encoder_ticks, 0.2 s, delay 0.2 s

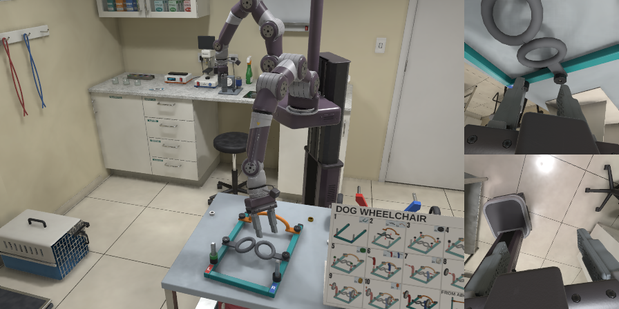R joints 42 3 27 117 0 33 -42, 279 -386 334, 0 0 -100, 0 -100 0, 94. L joints 45 54 35 69 -76 23 -51, 335 587 110, -9 45 -89, -98 -22 -1, 47. Torso joints 915. Base. Camera 653 1548 898, -19 -88 -44, -97 22 -2
2528,2085,2353,3379,2047,2424,1569,94,2564,2662,2449,2834,1183,2310,1470,47,915,0,0,2048

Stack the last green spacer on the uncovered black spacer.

2528,2084,2353,3379,2047,2423,1568,94,2674,2641,2521,2847,1225,2363,1628,47,915,0,0,2048
